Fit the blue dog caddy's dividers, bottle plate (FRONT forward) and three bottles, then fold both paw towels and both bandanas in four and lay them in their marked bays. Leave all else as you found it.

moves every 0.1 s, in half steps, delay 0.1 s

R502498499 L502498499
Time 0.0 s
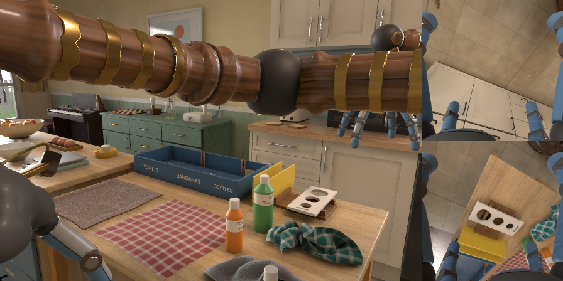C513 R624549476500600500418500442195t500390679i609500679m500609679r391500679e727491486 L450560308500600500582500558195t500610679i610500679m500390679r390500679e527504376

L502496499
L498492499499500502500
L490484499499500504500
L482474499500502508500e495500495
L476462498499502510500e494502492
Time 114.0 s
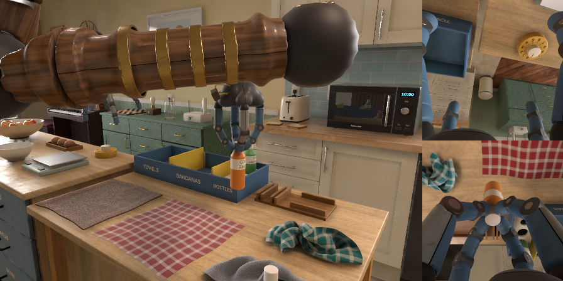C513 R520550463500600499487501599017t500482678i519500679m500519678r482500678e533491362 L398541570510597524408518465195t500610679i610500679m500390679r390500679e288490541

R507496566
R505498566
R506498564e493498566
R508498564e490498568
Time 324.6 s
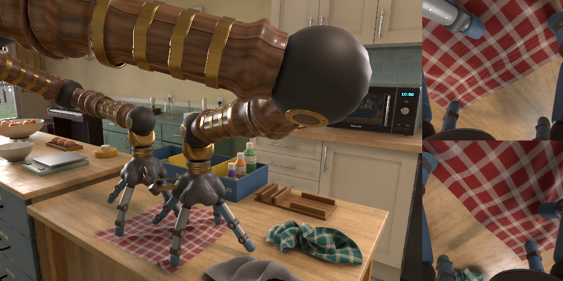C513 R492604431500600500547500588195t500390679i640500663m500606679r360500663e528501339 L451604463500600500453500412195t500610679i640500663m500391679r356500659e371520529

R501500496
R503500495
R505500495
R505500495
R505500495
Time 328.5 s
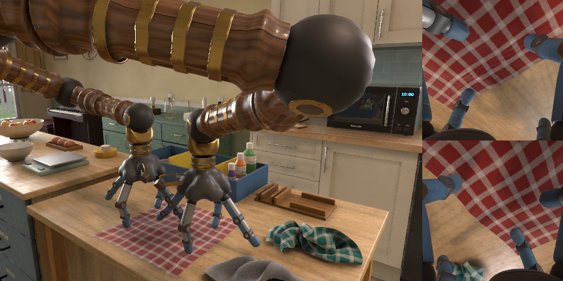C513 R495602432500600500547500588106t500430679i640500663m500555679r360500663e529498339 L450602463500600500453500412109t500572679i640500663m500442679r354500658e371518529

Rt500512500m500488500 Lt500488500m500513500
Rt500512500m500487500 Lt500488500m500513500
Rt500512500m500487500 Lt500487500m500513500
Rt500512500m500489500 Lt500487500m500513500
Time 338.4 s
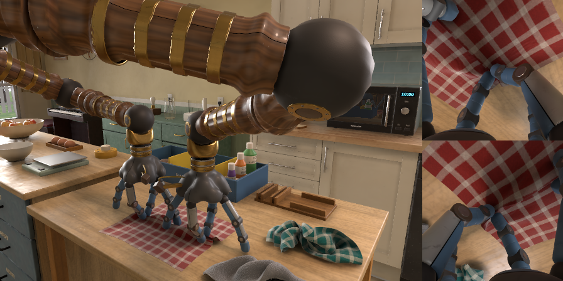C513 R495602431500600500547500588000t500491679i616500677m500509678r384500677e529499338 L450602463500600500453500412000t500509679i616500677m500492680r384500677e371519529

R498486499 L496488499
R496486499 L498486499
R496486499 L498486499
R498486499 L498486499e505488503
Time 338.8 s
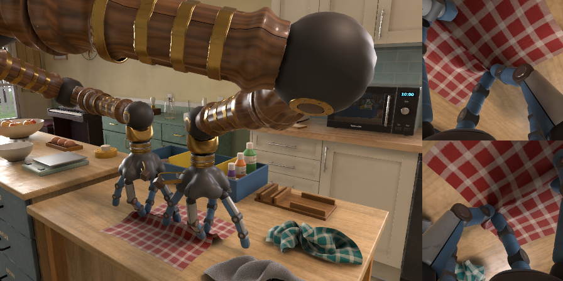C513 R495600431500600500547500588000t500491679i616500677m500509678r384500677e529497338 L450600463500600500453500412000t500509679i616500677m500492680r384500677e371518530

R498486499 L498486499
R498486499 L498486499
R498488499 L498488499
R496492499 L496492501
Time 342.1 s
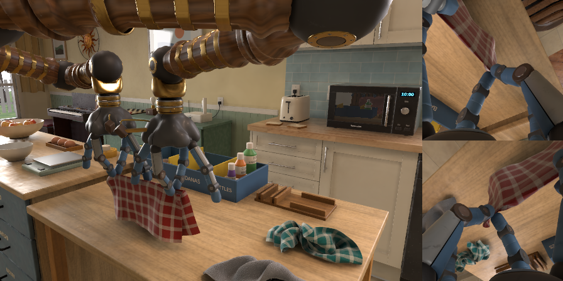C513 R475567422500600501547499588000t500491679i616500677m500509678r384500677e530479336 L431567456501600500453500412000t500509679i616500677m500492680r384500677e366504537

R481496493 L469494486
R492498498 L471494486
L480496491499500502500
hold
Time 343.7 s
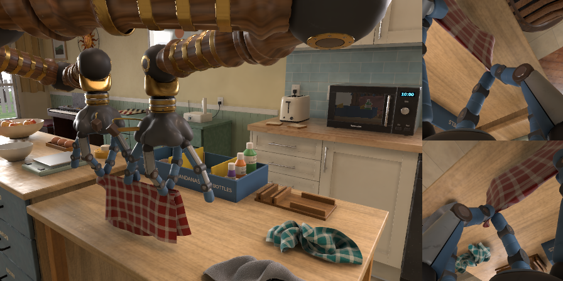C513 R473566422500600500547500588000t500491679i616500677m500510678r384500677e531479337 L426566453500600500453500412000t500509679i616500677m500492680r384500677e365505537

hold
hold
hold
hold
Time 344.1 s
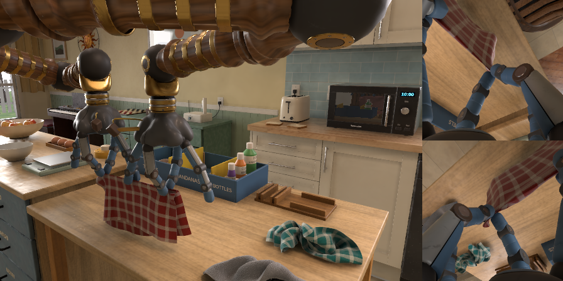C513 R473566422500600500547500588000t500491679i616500677m500510678r384500677e531479337 L426566453500600500453500412000t500509679i616500677m500492680r384500677e365505537

R498500501 L497500503
R499502502 L500502506
R503504505 L504506509e495494505
R506508510 L507510512
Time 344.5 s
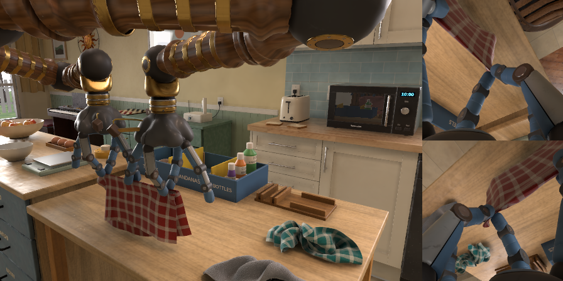C513 R474567422500600500547500588000t500491679i616500677m500510678r384500677e531480338 L427567454500600500453500412000t500509679i616500677m500492680r384500677e365504537

R505510512 L510512517
R507510514 L512512518
R507512514 L511512520
R507512514 L513514520
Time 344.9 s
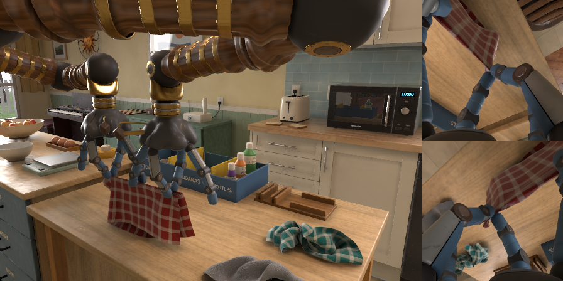C513 R476569425500600499547501588000t500491679i616500677m500509678r384500677e531481339 L429569457499600500453500412000t500509679i616500677m500492680r384500677e364505538

R507512514 L514514518
R507512514 L512514518
R507514514 L510514517
R509514515 L512514518
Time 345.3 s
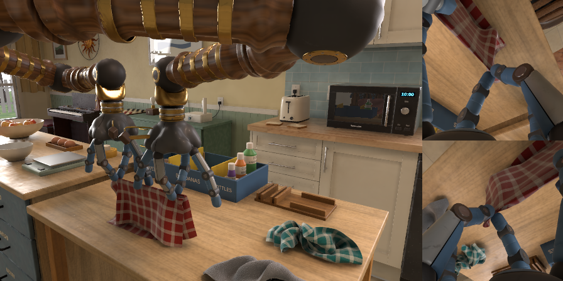C513 R478573429500600499547501588000t500491679i616500677m500509678r384500677e531484342 L433573462499600500453500412000t500509679i616500677m500492680r384500677e362506538

R509514515502500499500 L512516518
R509516515e502504509 L510516517
R508516517 L510516517e496500501
R510516517 L510518517e496502501
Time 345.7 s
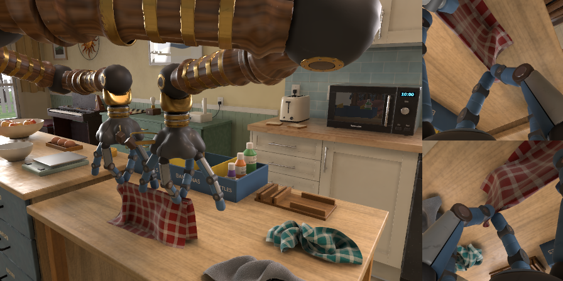C513 R480577432500600500547500588000t500491679i616500677m500509678r384500677e532485343 L436576466499600500453500412000t500509679i616500677m500492680r384500677e361507538

R510518515 L510518517e496504501
R510518515 L509518515
R508516517 L509516515
R508516517 L510518515
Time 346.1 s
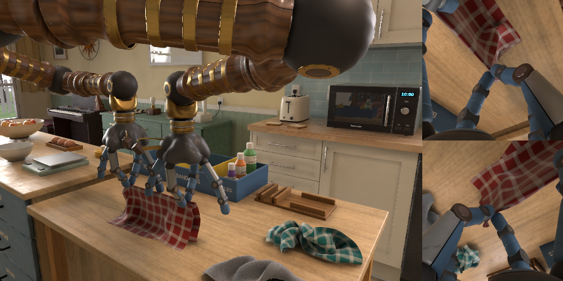C513 R483581436500600500547500588000t500491679i616500677m500509678r384500677e532488347 L439581470499600500453500412000t500509679i616500677m500492680r384500677e360508538

R509516515 L510518515
R510518515 L510518517
R510518517 L510516517
R510518517 L510516517
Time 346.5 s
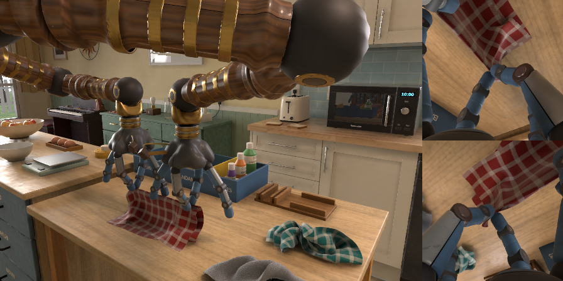C513 R486586440500600500547500588000t500491679i616500677m500509678r384500677e532491349 L442585473500600500453500412000t500509679i616500677m500492680r384500677e360510537

R510516517 L509518515
R510516515 L509518515e500502500
R510514515 L510516517
R510514517 L512516518
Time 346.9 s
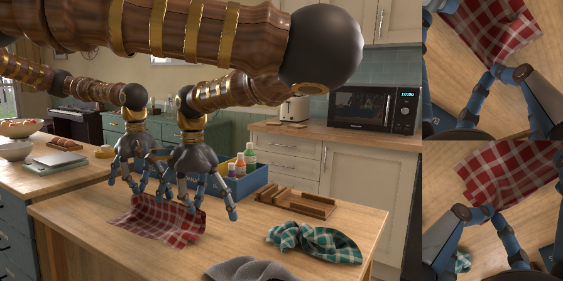C513 R489589443500600500547500588000t500491679i616500677m500509678r384500677e532493351 L444589477499600500453500412000t500509679i616500677m500492680r384500677e360511537

R510516517 L512516518
R510516517 L510516517
R510514517 L510514517
R512514518e500502523 L510514517
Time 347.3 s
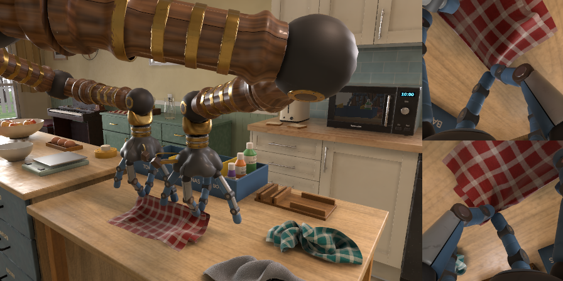C513 R492593447500600500547500588000t500491679i616500677m500509678r384500677e531496355 L448593481499600500453500412000t500509679i616500677m500492680r384500677e360512536

R512516518e500502523 L512516518
R512514518e499508520 L512516518501500498500
R510514517e498514516 L512514518
R512514518 L510514517
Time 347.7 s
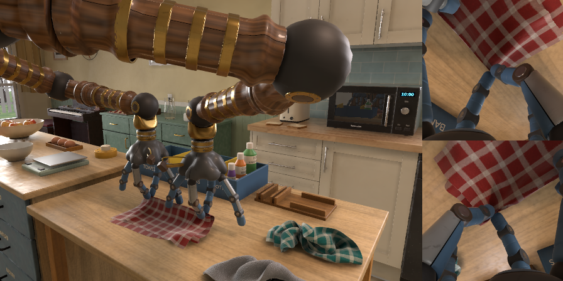C513 R495597451500600500547500588000t500491679i616500677m500509678r384500677e531497358 L451597485500600500453500412000t500509679i616500677m500492680r384500677e361513536

R512514518 L509514519
R511512520 L511512520e507498498
R511510520 L513512520
R511510520 L511510520
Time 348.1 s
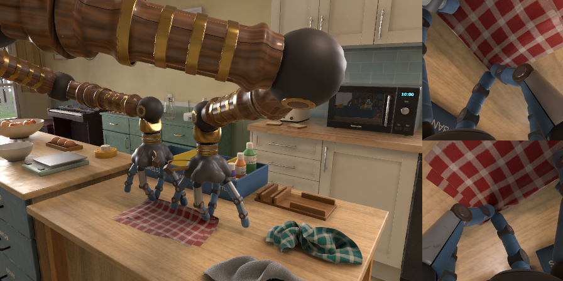C513 R498600456500600500547500588000t500491679i616500677m500509678r384500677e531499361 L454600490500600500453500412000t500509679i616500677m500492680r384500677e362513535

R512510518 L510510517
R509506515 L510506515
R506504510 L506504510
R503502505 L503502505
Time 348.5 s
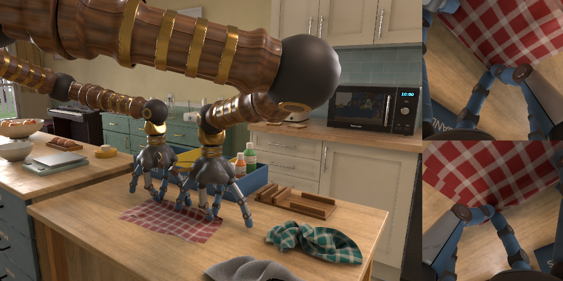C513 R501602459500600500547500588000t500491679i616500677m500509678r384500677e531500364 L457602493500600500453500412000t500509679i616500677m500492680r384500677e363514535

R499500502
hold
hold
R498498501t500527481m500463471 L498498501t500473481m500539468
R499498502t500515488i507500496m500476481r492500496 L499498502t500484487i507500496m500526479r492500496
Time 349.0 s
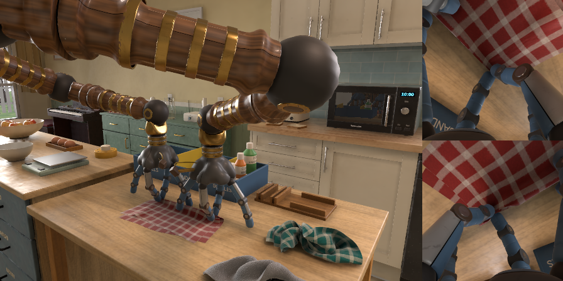C513 R501603459500600500547500588000t500491679i616500677m500509678r384500677e531500364 L457602493500600500453500412000t500509679i616500677m500492680r384500677e363514535

R501498504t500493498i519500490m500502495r480500489 L501498504t500506496i517500491m500497494r483500491
R502498507t500483499i523500486m500521500r479500488 L502498507t500519500i528500482m500475501r477500487
R504496507t500476502i520500486m500526502r484500489 L504498507t500524502m500474501r480500487
R504496507i513500489m500523504r486500489 L504498507t500520503i511500491r486500489
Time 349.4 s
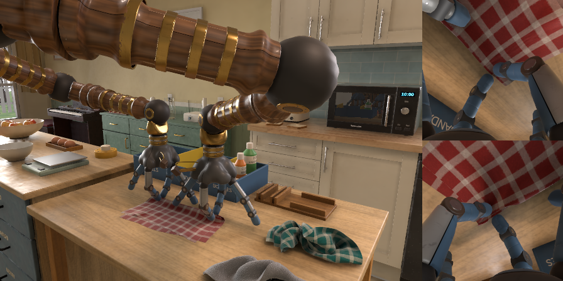C513 R502602461500600500547500588028t500476678i636500666m500523677r364500666e531500365 L458602495500600500453500412030t500525678i641500662m500476678r362500665e363514535

R504498507t500491501i511500490m500510502 L502498507t500508501i505500495m500491501r492500493
R502498507 L502498509r496500496
R502498507i505500496 L504498509r495500496
R504498509i505500496 L504498507
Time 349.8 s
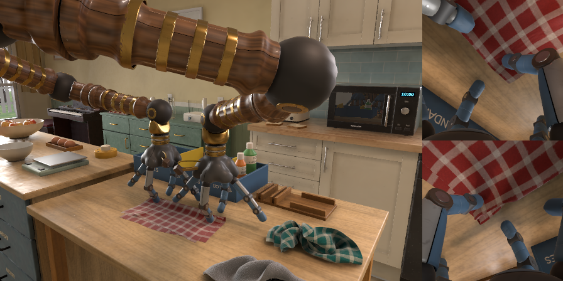C513 R504602462500600500547500588047t500467679i642500661m500533679r355500658e531501366 L459602496500600500453500412047t500533679i645500658m500467679r358500661e364514535

R504498509 L502500507e508492500
R502498507e500494515 L502500507e506494500
R502496507e500494515 L504496507
R502494507 L504496507
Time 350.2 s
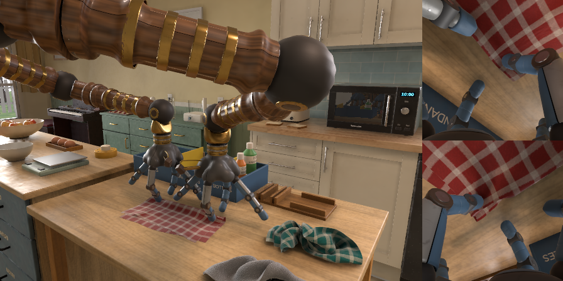C513 R505602464500600500547500588047t500467679i645500659m500533679r355500658e531500368 L461602498500600500453500412047t500533679i646500657m500467679r354500657e365513535

R504492507 L504494509
R506490508 L502490507
R504484509 L504482507
R504478509 L504478507
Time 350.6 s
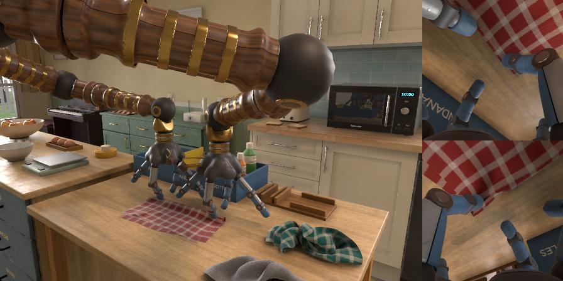C513 R506601466500600500547500588047t500467679i645500659m500533679r355500658e531499369 L462601500500600500453500412047t500533679i646500657m500467679r354500657e365512535

R504474507 L504476509
R504474507 L502476507
R500480506 L501480504
R499488504 L501486504
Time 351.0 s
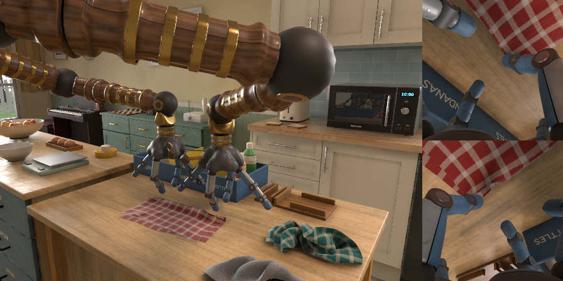C513 R508596468500600500547500588047t500467679i645500659m500533679r355500658e531496370 L463596502500600500453500412047t500533679i646500657m500467679r354500657e365510535

hold
R498496499
hold
hold
R499494496 L495494497500502500500
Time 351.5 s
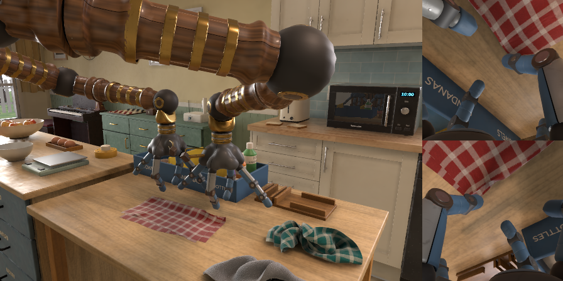C513 R508595468500600500547500588047t500467679i645500659m500533679r355500658e531496370 L464595502500600500453500412047t500533679i646500657m500467679r354500657e366509535

R503486490 L495490497500504500500
R508474484 L493482494500508500500e503486503
R512464476 L492474492500512500500e503480505
R516456469 L490468489500516500500e500480506
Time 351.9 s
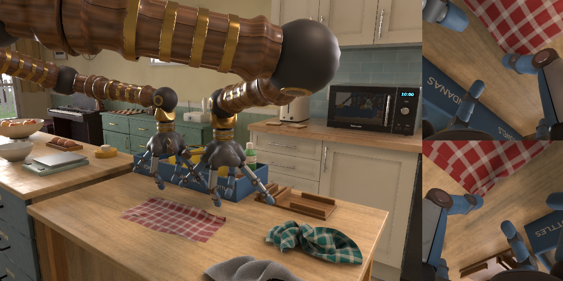C513 R510590465500600501547499588047t500467679i645500659m500533679r355500658e532493366 L463591501500600500448500415047t500533679i646500657m500467679r354500657e365506536

R518452463e506464470 L489464487500518500500
R520452462 L490464483500520500500
R522454462 L491466481500520500500
R520462464i501500499 L493474480500522500500i499500501
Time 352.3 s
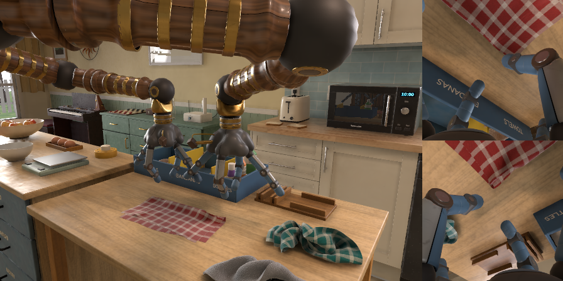C513 R515580457500600501547499588047t500467679i645499658m500533679r355500658e533486356 L461584497500600500436501423047t500533679i646499657m500467679r354500657e365502538

R519470466i498501501 L495482480500526500500i498501502
R516476471i498503501 L494488482500530500500
R517480475499506502500 L494492484500534500500i498504503e511484499
R517484475i498505502 L494494484500536500500
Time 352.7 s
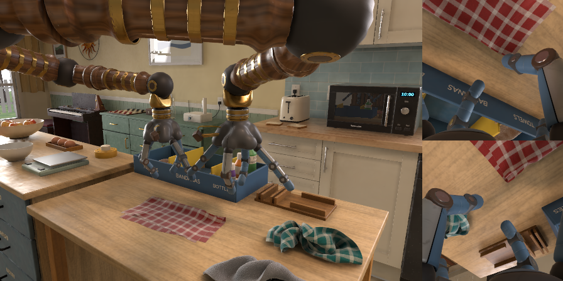C513 R518575450500600501546499589047t500467679i641497662m500533679r355500658e533483350 L461581494500600500424500435047t500533679i643498660m500467679r354500657e366501538

R513486474i503502497 L495492486500536500500i501501499
R512488472498504499500i503500497 L498492485500534500500
R512488472i505500496 L498492485500532500500i502499498
R512486472e497490481 L498494485500532500500i505499496
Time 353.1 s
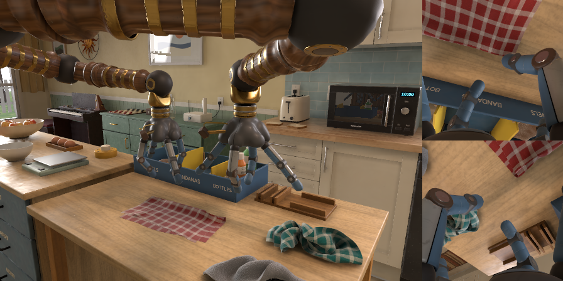C513 R522572444500600500549500587047t500467679i638501665m500533679r355500658e532481342 L461580491500600500408500460047t500533679i642500661m500467679r354500657e368497538

R513486473501502498500i504499496e496484474 L498494485500532500500
R514488471i505499496 L498494485500532500500i503500497
R512488470500502500500i505500496 L496494484500532500500e511488497
R514486471i505500496 L498494483500532500500e511488497
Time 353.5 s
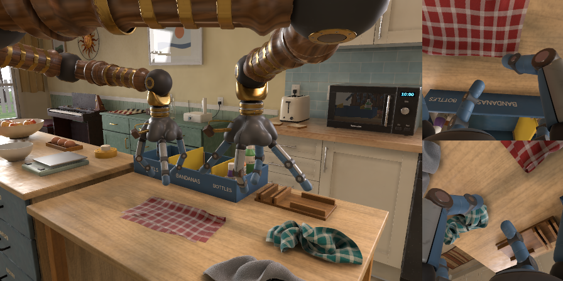C513 R526570438500600501550499587047t500467679i642500661m500533679r355500658e530477335 L461579487500600500401500484047t500533679i646500657m500467679r354500657e370495537

R513486473500502500500i504500496 L498494483500532500500e511492497
R512488472 L496496482500532500500e511494497
R513488473498502499500i502500498 L498494483500530500500
R514488471498504499500i504500496 L498494483500530500500
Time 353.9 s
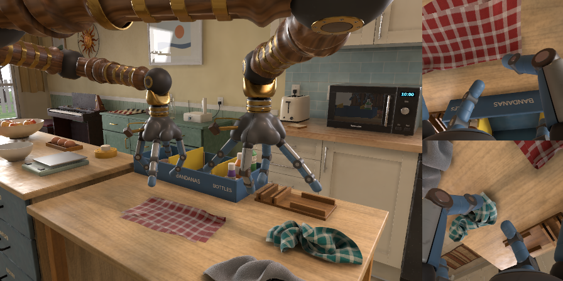C513 R529568432500600501551499586047t500467679i643500661m500533679r355500658e529476330 L461578484500600500400500506047t500533679i646500657m500467679r354500657e372494537

R514488471i503500497 L498494483500532500500
R514486471500502500500i504500496 L496494482500532500500
R512486472 L496494482500532500500
R511490476500502500500 L498494485500528500500e511488497
